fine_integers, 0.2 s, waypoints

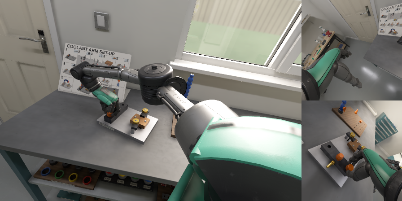R 552 -402 72, -1 0 -100, -85 -53 0, 20, tips 15 27 124, 24 60 126, 6 62 125, -10 43 56, -22 42 51. L 555 -38 489, 0 0 -100, -100 0 0, 96, tips 15 12 123, 21 -106 124, 4 -106 125, -13 -107 122, -28 -104 102. Base. Head -53 26. Camera 135 -74 488, 45 -72 -53, -79 -60 14
55166,-40190,7196,-27446,15269,105,1957,1476,2664,12435,2428,6004,12565,586,6238,12528,-996,4324,5600,-2195,4213,5094,55519,-3792,48859,22210,-22200,13,9600,1509,1199,12309,2107,-10568,12423,399,-10622,12529,-1253,-10688,12155,-2813,-10439,10221,0,0,0,-9318,4597

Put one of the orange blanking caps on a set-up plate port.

55211,-40248,7028,-30478,7542,97,3153,1476,2171,12436,2432,6889,12571,587,6909,12524,-996,4274,5800,-2195,4163,5294,55544,-3819,48843,22217,-22208,-7,9600,1509,1200,12309,2107,-10568,12423,399,-10622,12529,-1253,-10688,12155,-2813,-10439,10221,-1,-6,1,-9186,4524
